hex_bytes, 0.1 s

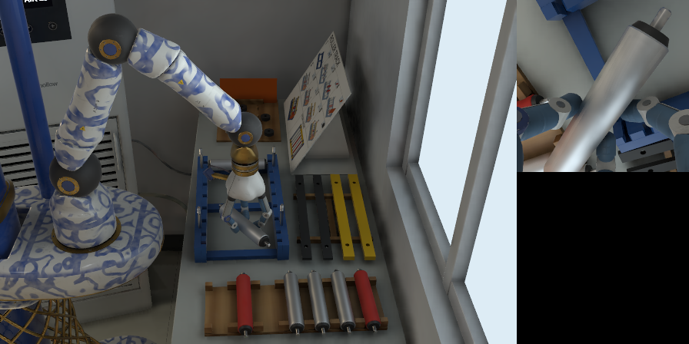R -24 962 1183, 0 100 -1, 78 0 62, 34, tips 0 -29 147, 18 14 145, -18 14 145. Base. Camera 1071, 0 57 82, 100 0 0

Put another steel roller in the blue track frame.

8F38A68047F8806711DE9800800800800800800800800800800800800
